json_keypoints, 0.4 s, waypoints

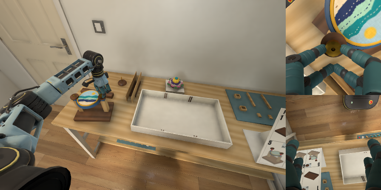R 308 -360 370, 0 0 -100, 0 100 0, 112, tips 19 -66 131, 19 66 131, -19 66 131, -19 -66 131. L 525 416 178, 0 0 -100, 44 90 0, 20, tips 19 18 130, 19 -18 131, -19 -4 126, -19 6 126. Base. Head 20 46. Camera 129 28 681, 65 24 -72, 34 -94 0
{"right": {"points": [308.5, -360.0, 490.4, 308.2, -425.8, 370.4, 308.1, -294.1, 370.4], "thumb": [18.6, -65.8, 131.2], "index": [18.6, 65.7, 131.2], "middle": [-18.6, 65.7, 131.2], "ring": [-18.6, -65.7, 131.2]}, "left": {"points": [525.8, 416.0, 298.0, 534.1, 434.2, 178.0, 516.7, 398.6, 178.0], "thumb": [19.0, 17.6, 130.1], "index": [18.6, -18.3, 130.8], "middle": [-18.6, -4.4, 126.0], "ring": [-18.6, 5.8, 126.3]}, "base": [0.0, 0.0, 0.000], "head": [0.350, 0.798]}

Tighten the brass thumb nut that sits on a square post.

{"right": {"points": [307.6, -359.8, 490.6, 307.6, -425.5, 370.6, 307.4, -293.8, 370.7]}, "left": {"points": [510.2, 406.2, 298.9, 522.8, 407.1, 178.9, 497.5, 405.2, 179.0], "thumb": [18.6, -6.6, 118.7], "index": [18.6, 17.5, 110.9], "middle": [-18.6, 15.5, 112.5], "ring": [-18.6, -14.7, 112.9]}, "base": [0.0, -0.1, 0.000], "head": [0.348, 0.799]}
